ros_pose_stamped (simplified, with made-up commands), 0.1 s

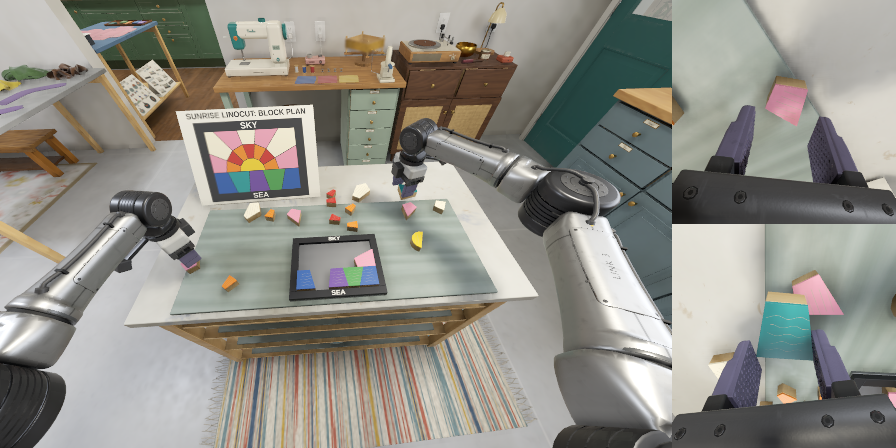R 597 -490 839, 0 0 -100, -98 18 0, 49. L 695 155 810, 0 0 -100, 94 35 0, 52. Base. Head -29 51. Camera 227 -37 1318, 55 -31 -77, -49 -87 0
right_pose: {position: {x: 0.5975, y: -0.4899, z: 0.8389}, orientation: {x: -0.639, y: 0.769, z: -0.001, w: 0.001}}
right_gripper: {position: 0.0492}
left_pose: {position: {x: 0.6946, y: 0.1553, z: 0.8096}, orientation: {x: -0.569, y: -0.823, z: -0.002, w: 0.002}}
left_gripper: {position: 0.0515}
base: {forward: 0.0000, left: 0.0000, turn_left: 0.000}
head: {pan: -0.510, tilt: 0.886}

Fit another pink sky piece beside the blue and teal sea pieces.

right_pose: {position: {x: 0.5851, y: -0.4486, z: 0.8389}, orientation: {x: -0.574, y: 0.819, z: -0.001, w: 0.001}}
right_gripper: {position: 0.0433}
left_pose: {position: {x: 0.6947, y: 0.1549, z: 0.8098}, orientation: {x: -0.569, y: -0.823, z: -0.002, w: 0.001}}
